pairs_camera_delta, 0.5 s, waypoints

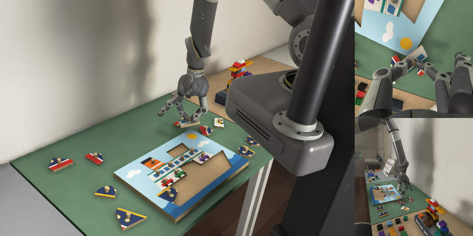R 47 -9 1364, -9 85 53, -95 -22 20, 7, tips 0 -16 175, 30 107 171, 0 14 178, -30 103 173. Base. Camera 782, 9 -85 -52

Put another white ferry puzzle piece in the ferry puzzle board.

position x=-34 y=+62 z=-101 rotation rx=+1.3 ry=-16.4 rz=-10.3 grip=-7 thumb thumb_x=+0 thumb_y=+9 thumb_z=-3 index index_x=+0 index_y=-6 index_z=+3 middle middle_x=+0 middle_y=-14 middle_z=-6 ring ring_x=+0 ring_y=-6 ring_z=+2 | base forward=+0 left=+0 turn_left=+0.0
